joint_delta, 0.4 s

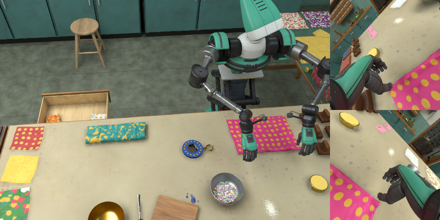R joints 102 37 -100 80 69 -54 45, 667 -151 917, 0 0 -100, 99 12 0, 45, tips 15 17 125, 21 77 126, 4 77 125, -12 78 122, -28 79 109. L joints 101 36 -98 81 67 -55 45, 662 135 915, 0 1 -100, -99 15 0, 46, tips 15 -17 124, 21 -77 125, 4 -77 126, -12 -77 122, -27 -80 109. Torso joints 224. Base. Camera 1502 -713 2270, -66 9 -75, 12 99 1

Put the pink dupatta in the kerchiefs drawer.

R500537532539585519322501t500500500i500500500m500500500r500500500l500500500 L507582528624562511368501t500501500i500500500m500500500r500500500l500499500 B500500500
